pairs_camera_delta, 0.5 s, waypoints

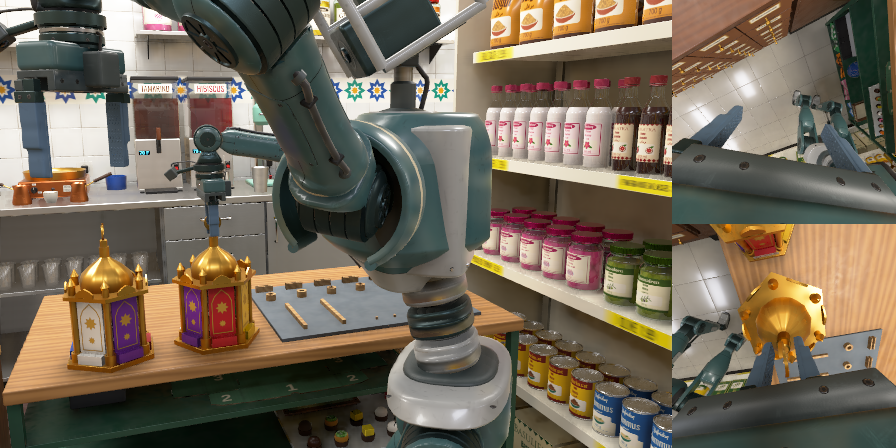R -284 13 1393, 2 98 19, -37 -17 91, 28. L -275 -69 658, 1 98 19, 31 -18 93, 110. Base. Camera 538, -1 -98 -19

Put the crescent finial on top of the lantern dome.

R: position x=+21 y=-56 z=-36 rotation rx=-0.1 ry=+0.0 rz=+0.1 | L: position x=+0 y=+0 z=+0 | base forward=+0 left=+0 turn_left=+0.0
